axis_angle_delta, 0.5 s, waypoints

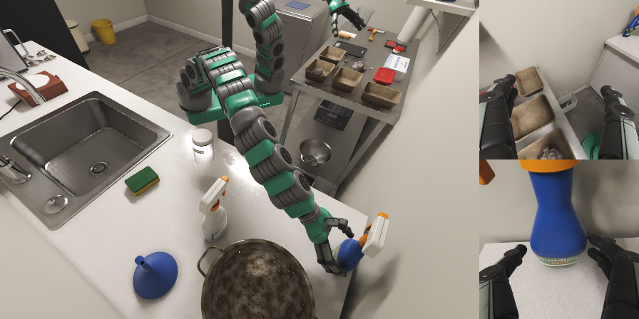R 968 -78 68, 68 45 -58, 55 -84 0, 96, tips 0 -60 146, 12 54 147, -12 53 147. L 233 475 293, 84 9 -53, 5 -99 -10, 126, tips 0 75 145, 12 -74 147, -12 -74 147. Camera 996 -427 659, -56 29 -78, 41 91 5

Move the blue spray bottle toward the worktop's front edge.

right position: 0.4 0.2 -0.2; rotation: 0.14 -0.90 -0.41 0.5; gripper: 8.8; thumb: 0.0 0.8 0.0; index: 0.0 -0.3 0.0; middle: 0.0 -0.4 0.0
left position: 0.0 0.0 0.0
